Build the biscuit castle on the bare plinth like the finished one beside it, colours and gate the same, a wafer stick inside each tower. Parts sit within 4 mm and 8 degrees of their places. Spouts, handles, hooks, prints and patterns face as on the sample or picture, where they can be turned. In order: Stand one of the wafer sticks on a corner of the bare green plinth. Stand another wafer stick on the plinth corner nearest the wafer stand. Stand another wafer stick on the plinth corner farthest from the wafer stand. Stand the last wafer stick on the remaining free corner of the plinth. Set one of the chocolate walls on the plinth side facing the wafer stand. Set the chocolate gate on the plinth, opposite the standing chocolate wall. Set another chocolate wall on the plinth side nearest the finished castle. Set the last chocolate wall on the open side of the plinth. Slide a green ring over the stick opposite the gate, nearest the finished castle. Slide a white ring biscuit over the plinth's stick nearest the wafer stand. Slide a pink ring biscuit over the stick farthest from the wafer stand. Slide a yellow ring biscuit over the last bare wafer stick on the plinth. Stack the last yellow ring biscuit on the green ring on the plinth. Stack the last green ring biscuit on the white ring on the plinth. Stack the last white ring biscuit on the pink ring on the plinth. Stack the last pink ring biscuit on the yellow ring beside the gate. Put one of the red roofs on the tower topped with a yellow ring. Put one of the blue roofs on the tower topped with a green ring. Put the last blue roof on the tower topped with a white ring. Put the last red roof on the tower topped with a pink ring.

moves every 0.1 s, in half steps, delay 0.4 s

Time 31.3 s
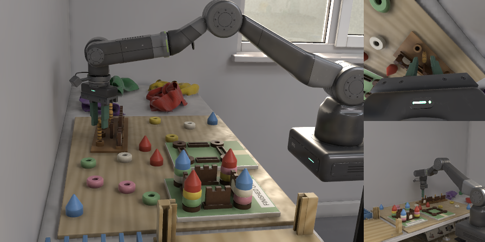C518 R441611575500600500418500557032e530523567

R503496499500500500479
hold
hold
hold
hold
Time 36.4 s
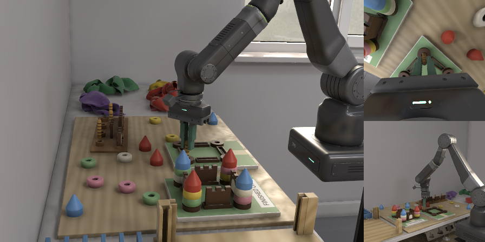C518 R509612540500600500418500557012e568482549

hold
hold
hold
R502482501
R501460503500502500510
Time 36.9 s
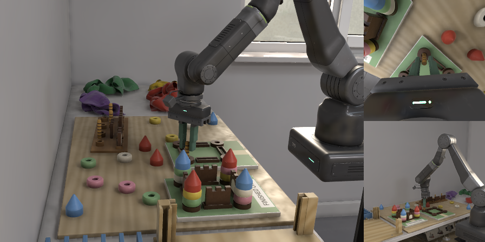C518 R509612540500600500418500557022e567482549

R497434507
R488418517500504500500
R470422537500510500500
R450438556500514500500
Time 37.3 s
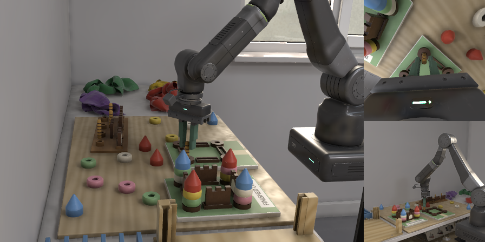C518 R509610540500600500418500557022e568481549

R437462570500516500500
R432482577500518500500
R431496579500518500500
R429504578500518500500
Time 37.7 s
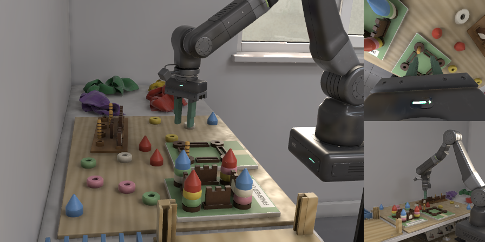C518 R504594546500600500421500561032e574476555

R429508578502516501500
R431510578502516501500
R431510578499518502500
R431510578499518502500
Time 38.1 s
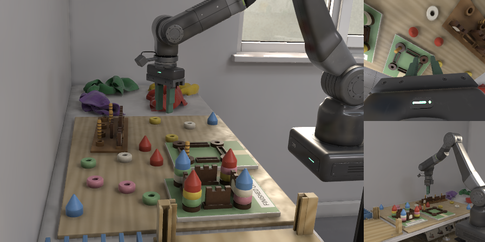C518 R489591562500600500429500571032e567479562

R431510578502518501500
R429510578502518501500
R429510578500516500500
R432512577499516502500
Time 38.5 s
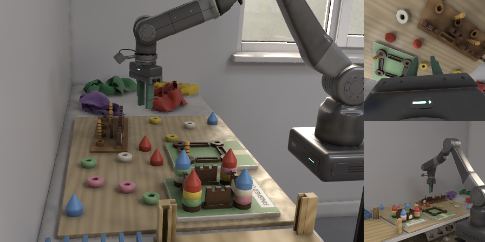C518 R474593578500600499439501579032e555487569

R437516570501516503500
R445518563502514501500
R455520550500508500500
R467522538500504500500
